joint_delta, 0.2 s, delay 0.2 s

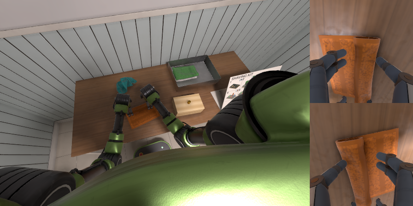R joints -20 1 99 -8 -73 -163, 472 -85 50, -20 -1 -98, -98 -6 20, 62, tips 0 -40 146, 12 39 147, -12 39 147. L joints -23 1 100 -13 -75 -153, 462 72 49, -20 -1 -98, 98 6 -20, 62, tips 0 40 146, 12 -39 147, -12 -39 147. Torso joints 741. Base. Camera 93 -19 875, 41 -13 -90, -31 -95 0

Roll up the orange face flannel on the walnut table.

R469397613476563507487t500507500i500494500m500494500 L415410601404520621492t500494500i500505500m500505500 B500500500
